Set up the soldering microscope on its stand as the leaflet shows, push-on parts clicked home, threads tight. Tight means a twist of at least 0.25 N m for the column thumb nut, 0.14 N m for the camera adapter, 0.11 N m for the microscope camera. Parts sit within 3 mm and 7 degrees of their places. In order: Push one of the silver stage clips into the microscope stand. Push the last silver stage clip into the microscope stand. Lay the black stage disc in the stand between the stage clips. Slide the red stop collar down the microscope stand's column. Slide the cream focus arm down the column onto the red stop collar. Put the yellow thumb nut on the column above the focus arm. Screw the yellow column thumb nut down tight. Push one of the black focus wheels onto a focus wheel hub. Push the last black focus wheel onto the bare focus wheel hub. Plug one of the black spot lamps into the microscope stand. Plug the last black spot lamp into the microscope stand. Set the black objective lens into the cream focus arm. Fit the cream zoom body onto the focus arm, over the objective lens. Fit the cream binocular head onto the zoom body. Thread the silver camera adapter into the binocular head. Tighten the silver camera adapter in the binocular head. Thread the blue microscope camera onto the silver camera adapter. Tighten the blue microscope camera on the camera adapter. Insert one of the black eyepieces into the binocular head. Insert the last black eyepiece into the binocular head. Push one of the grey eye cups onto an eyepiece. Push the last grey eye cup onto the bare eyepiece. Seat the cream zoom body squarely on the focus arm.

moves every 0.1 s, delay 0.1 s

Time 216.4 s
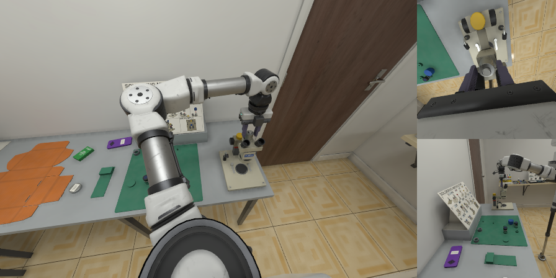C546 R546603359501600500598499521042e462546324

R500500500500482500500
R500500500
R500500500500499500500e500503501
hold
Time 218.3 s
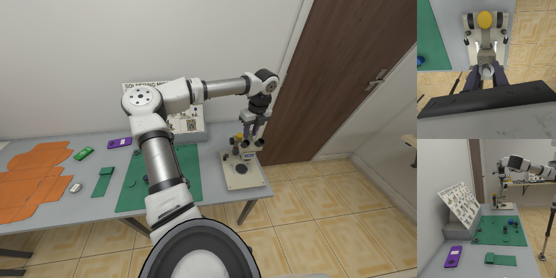C546 R546603360501600500597499525030e462547325

R500503500500557500500
R500503500500558500500
R500503500500558500500
R500503500500559500500
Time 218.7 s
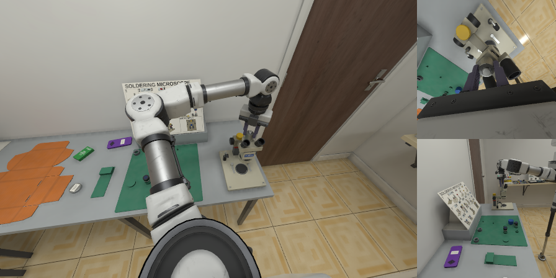C546 R546603359500600500585500447030e461552326

R500503500500559500500
R500503500500558500500
R501503500500558500500
R501503500500558500500
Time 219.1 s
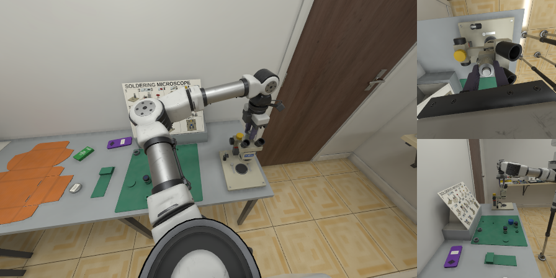C546 R546603360500600500517500401030e461557327

R501503500500558500500
R501503500500558500500e500505501
R500503500500558500500e499498499
R500503499500558500500
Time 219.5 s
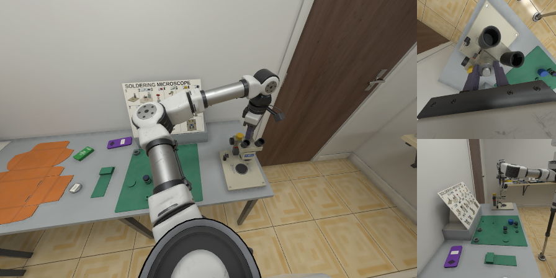C546 R546603360501600501438501421030e462560328

R501503499500558500500
R501503499500558500500e502505502
R501503499500558500500e500495499
R500503499500559500500
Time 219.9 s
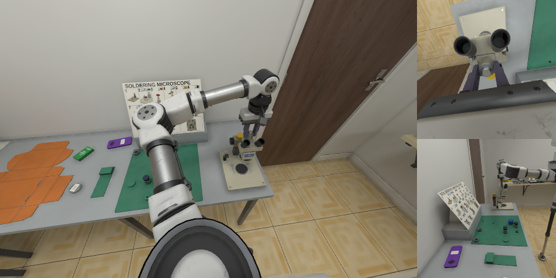C546 R546603360501600501400501493030e462561328

R500503499500559500500
R500502500500556501500
R500501500500546501500
R500500500500534500512
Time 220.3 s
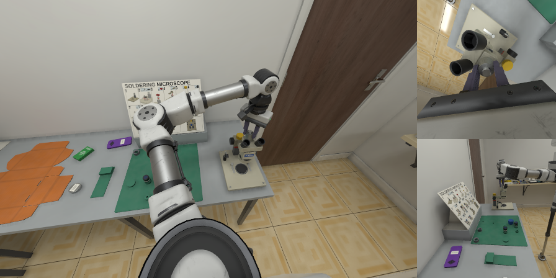C546 R546603360501600500426500567030e462561328

R500500500500519500500
R500500500500507501500
hold
hold
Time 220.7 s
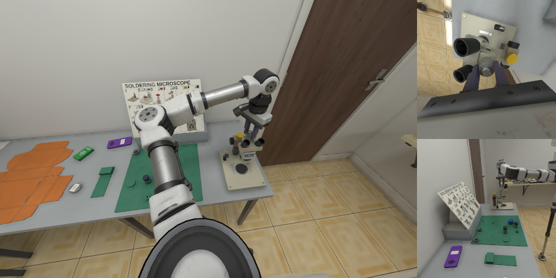C546 R546603360500600500444500583033e462563329

hold
R500500500500498500500
R500500500500486500500
R500500500500472500500
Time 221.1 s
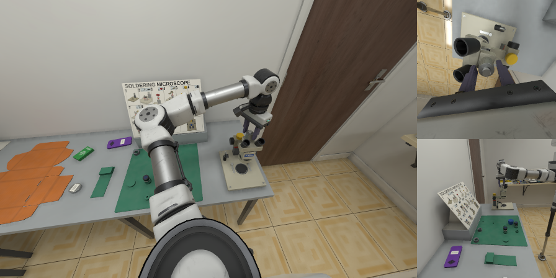C546 R546603360500600500441500581042e462562329

R500500500500458500500
R500500500500448500500
R500500500500443500500
R500500500500443500500
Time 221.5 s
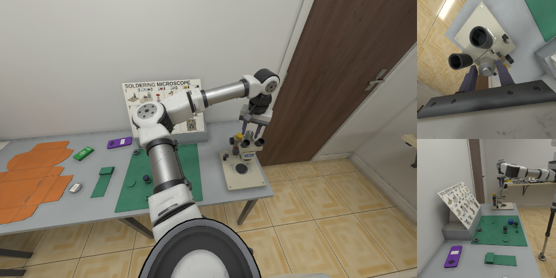C546 R546603360500600500404500529042e462560328

R500500500501443500500
R500500500501443500500
R500500499500442500500
R499501500500442499500
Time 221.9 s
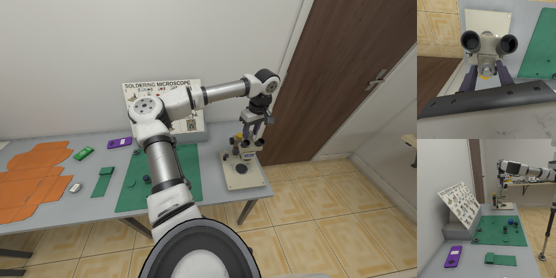C546 R546603359500600501414500449042e461555327

R499500500500443499500
R500500500500443500500
R500500500500443500500
R500500500500443500500
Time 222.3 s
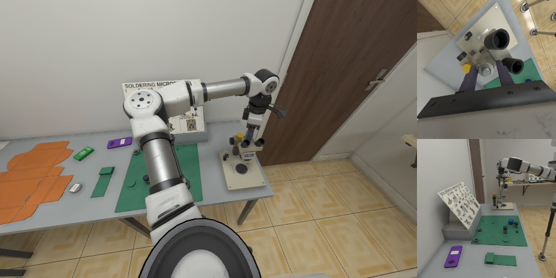C546 R546603359500600500480500402042e461549325

R500500500500442500500e501489497
R500500500500442500500e500500500
R500500500500443500500
R500500500500443500500e499502500
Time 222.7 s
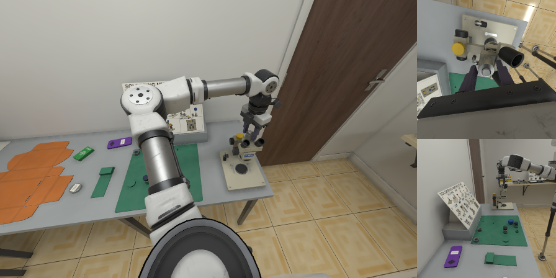C546 R546603359500600500560500420042e462545324

R500499500501443500500e499503501
R500501500501443500500
R500500500500443500500e501501501
R500500500500444500500e500503501
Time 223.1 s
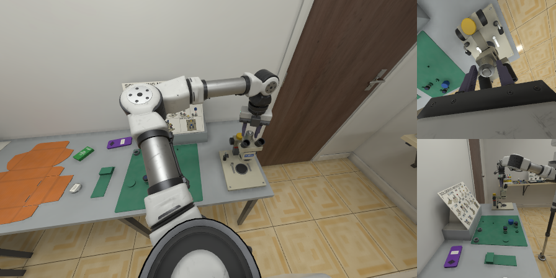C546 R546603359501600501600499490042e462545324

R500501500500454500500
R500500500500467500500
R500499500500482500500
R500500500
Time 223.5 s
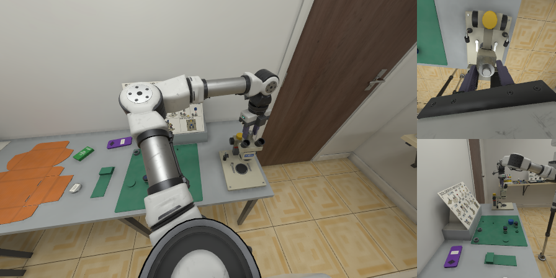C546 R546603359501600500588499548042e462544324

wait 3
R500500500500500500460
R500500500500500500460
R500500500500500500460
hold
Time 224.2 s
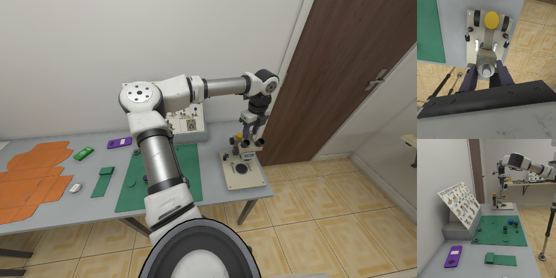C546 R546603359501600500587499550042e462544323

hold
R500500500500500500468
R500500500500502500500
R500502500500513500500
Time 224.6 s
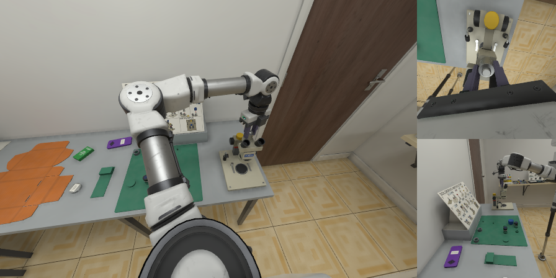C546 R546603359501600500587499550030e462544324

R500504500500526500500
R500506500500539500500
R500508500500548500500
R500508500500552500500
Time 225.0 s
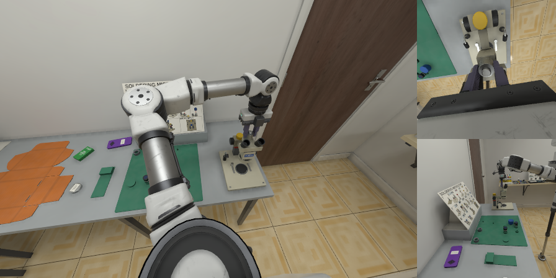C546 R546603360501600501600499509030e462547325

R500508500500553500500
R500508500500553500500
R500508500500553500500
R500508500500553500500
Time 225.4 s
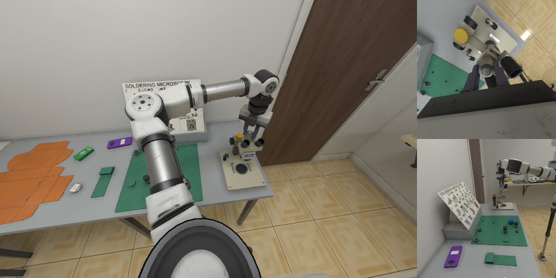C546 R546603360501600501579500438030e461552326

R501508500500554500500
R501508500500554500500
R501508500500553500500
R501508500500553500500e501516504
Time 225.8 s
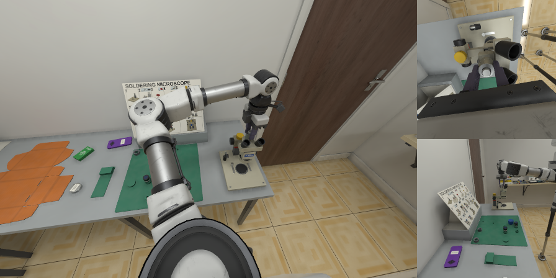C546 R546603360501600501514501401030e461556327

R501508500500553500500
R501508499500554500500
R501508499500554500500
R501508499500553500500e499503500
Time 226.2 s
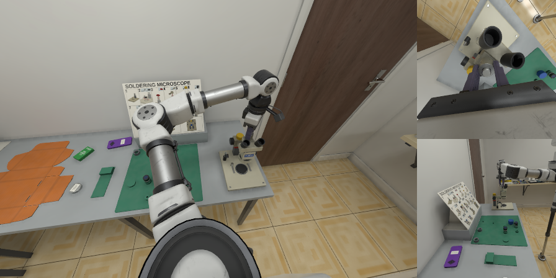C546 R546603360501600501441501419030e461561329

R501508499500553500500e499497499
R501508499500554500500e500500500
R501508499500551500500
R501508499500537500500
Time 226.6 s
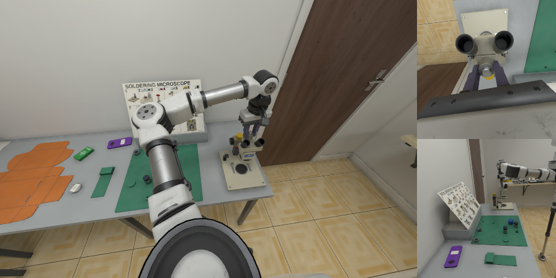C546 R546604360501600501402501482030e461560328

R501508499500523500500
R501508499500515500500
R500508499500513500500
R500508499500514500500
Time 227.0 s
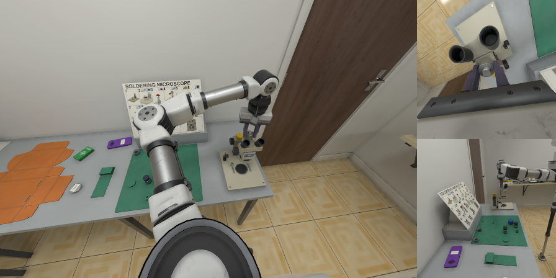C546 R546604360501600500401501515030e462562329

R501508499500514500500
R501508499500514500500
R501508499500514500500
R500508499500514500500e499497499
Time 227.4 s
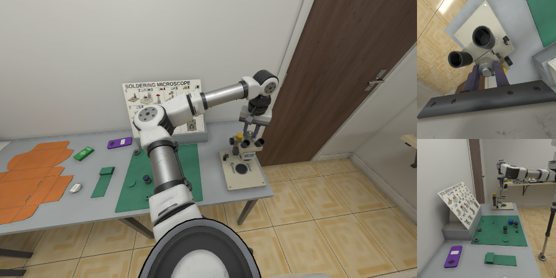C546 R546604360501600500406501533030e462562329

R500508499500513500500e498489497
R500508499500514501500
R500508499500513501500
R500508499500509500500
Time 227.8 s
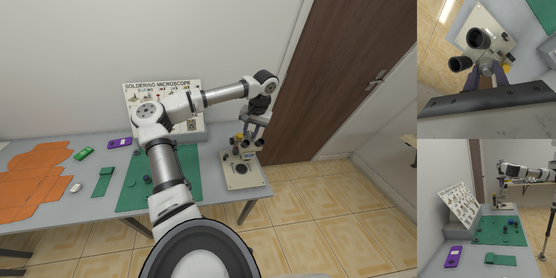C546 R546604360500600501413500549031e461559328

R500508500499505500500
hold
hold
R500504500500501500500
R500502500500500500512
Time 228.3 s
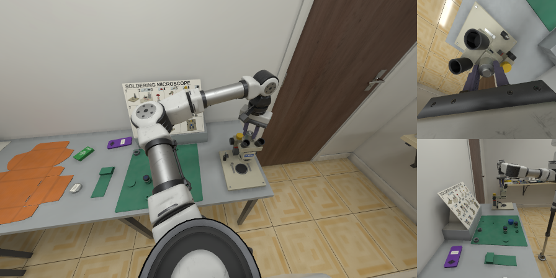C546 R546604360501600501415500553030e461559328

R500501500
hold
hold
hold
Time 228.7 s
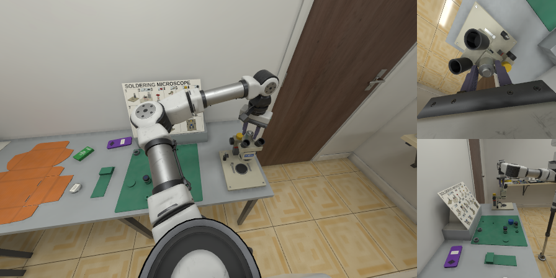C546 R546604359501600501415500553042e461559328

hold
R500489500
R500476500
R498462499500498500500
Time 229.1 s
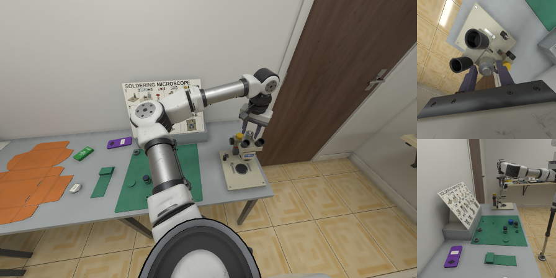C546 R546601359501600501415500553042e461558328

R494456497500494500523
R484467493500483500500
R473486487500472500500
R466504484500467500500
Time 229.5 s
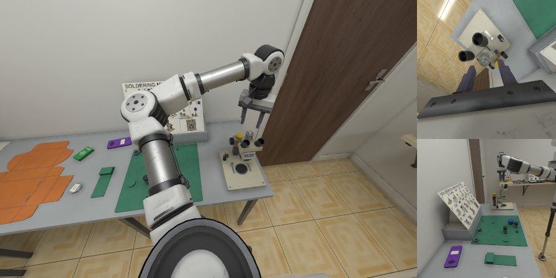C546 R541586357501600501407500538057e460550325

R465513484500466500500
R466519484499465500500
R466521483499465500500
R465521483499465500500
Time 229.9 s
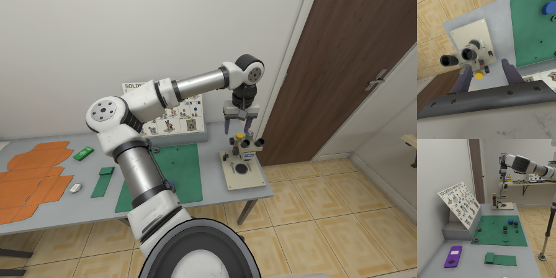C546 R526592350501600501401501488065e446549316

R465521483500465500500
R466522483500465500500
R466522483500465500500
R466521484499465500500
